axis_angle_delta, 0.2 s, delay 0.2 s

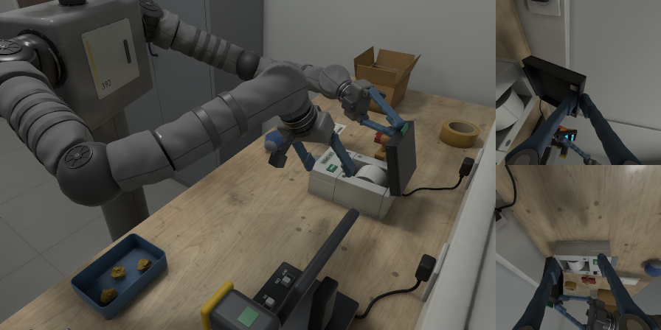R 685 -79 173, 35 41 -84, -93 28 -25, 80. L 816 63 213, 70 -71 -10, 6 -8 99, 6. Camera 733 -728 617, -28 77 -58, 94 34 -1

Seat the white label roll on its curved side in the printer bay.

right position: -0.5 -0.6 0.1; rotation: -0.13 0.98 0.18 0.4
left position: -1.9 0.8 -0.7; rotation: -0.92 -0.39 0.03 3.3; gripper: 1.7
